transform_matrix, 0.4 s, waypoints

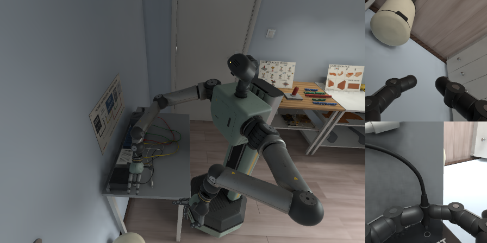R 661 5 35, 22 41 -88, 34 82 47, 4, tips 0 -12 128, 23 80 145, 0 9 130, -23 77 145. L 475 344 138, 42 11 -90, -26 97 -1, 22, tips 0 20 145, 23 -102 129, 0 -19 146, -23 -102 129. Base. Camera 683 653 1016, -33 -71 -63, -92 38 5
right matrix: -0.914 0.339 0.223 0.661 0.404 0.817 0.413 0.005 -0.042 0.467 -0.883 0.035; gripper: 0.004; thumb: 0.000 -0.012 0.128; index: 0.023 0.080 0.145; middle: 0.000 0.009 0.130; ring: -0.023 0.077 0.145
left matrix: -0.869 -0.257 0.422 0.475 -0.235 0.966 0.106 0.344 -0.435 -0.007 -0.901 0.138; gripper: 0.022; thumb: 0.000 0.020 0.145; index: 0.023 -0.102 0.129; middle: 0.000 -0.019 0.146; ring: -0.023 -0.102 0.129
base: 0.000 0.000 0.000

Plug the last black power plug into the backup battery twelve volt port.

right matrix: -0.909 0.345 0.233 0.674 0.413 0.816 0.403 0.000 -0.051 0.463 -0.885 0.035; gripper: 0.000; thumb: 0.000 0.007 0.114; index: 0.023 0.080 0.144; middle: 0.000 -0.021 0.104
left matrix: -0.870 -0.257 0.421 0.474 -0.234 0.966 0.107 0.344 -0.435 -0.006 -0.901 0.138; middle: 0.000 -0.018 0.146; ring: -0.023 -0.102 0.130
